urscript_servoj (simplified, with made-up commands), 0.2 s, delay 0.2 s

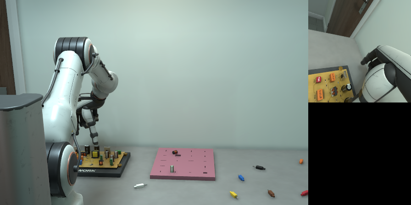R joints -4 45 70 28 50 -83, 804 163 101, 2 3 -100, 66 75 3, 92, tips 21 -11 176, 22 143 178, 9 62 106, -14 56 93, -31 55 84. Torso joints 487. Base. Camera -658 -344 593, 96 14 -23, 13 -99 -3
servoj([-0.0622, 0.7929, 1.2162, 0.4803, 0.8786, -1.4526])
rq_move(83)
set_thumb([0.021, -0.011, 0.176])
set_index([0.022, 0.143, 0.178])
set_middle([0.009, 0.062, 0.106])
set_ring([-0.014, 0.056, 0.093])
set_little([-0.031, 0.055, 0.084])
set_torso([0.487])
set_base([0.000, 0.000, 0.0000])

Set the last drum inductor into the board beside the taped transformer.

servoj([-0.0592, 0.7859, 1.2186, 0.4772, 0.8846, -1.4536])
rq_move(90)
set_thumb([0.021, -0.003, 0.176])
set_index([0.022, 0.137, 0.177])
set_little([-0.030, 0.055, 0.084])
set_base([0.000, 0.000, 0.0002])
